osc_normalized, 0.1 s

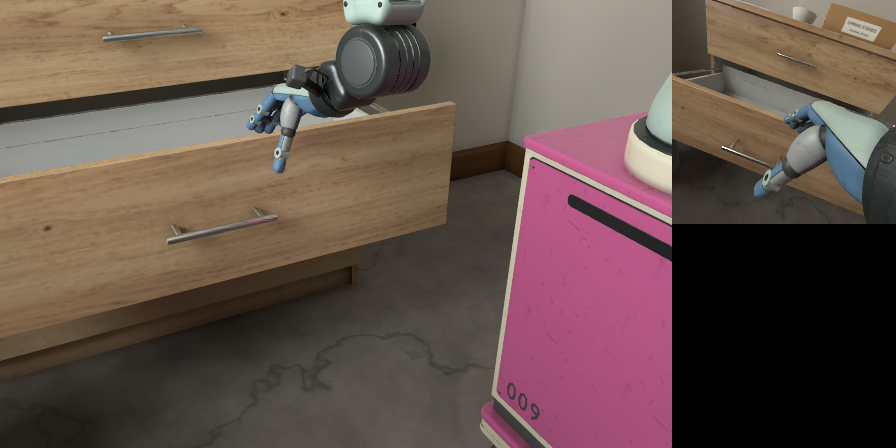R 650 -432 233, 44 -23 -87, -6 -97 23, 81, tips 13 -10 103, 18 89 104, 3 90 105, -11 90 102, -24 88 86. Camera 935 338 548, -40 -79 -47, -89 45 0

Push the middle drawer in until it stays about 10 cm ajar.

[0.032, 0.005, -0.091, -0.037, 0.103, -0.008, -1.00, 0.000, 0.000, 0.000, 0.000, 0.000, 0.000, 0.000, 0.000, 0.000, 0.000, 0.000, 0.000, 0.000, 0.000, 0.000]
